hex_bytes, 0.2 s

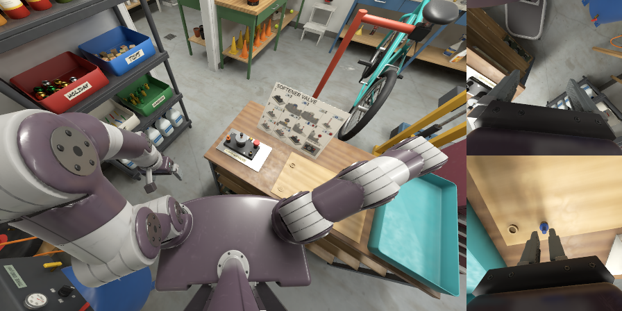R 626 782 272, -1 100 0, -84 -1 54, 21. L -257 574 221, 0 100 0, -100 0 -3, 94. Base. Camera 855, 0 88 48, 100 0 0

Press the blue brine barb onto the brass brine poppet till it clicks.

8077FD855800800800C6A7FE804801800800800000800800800
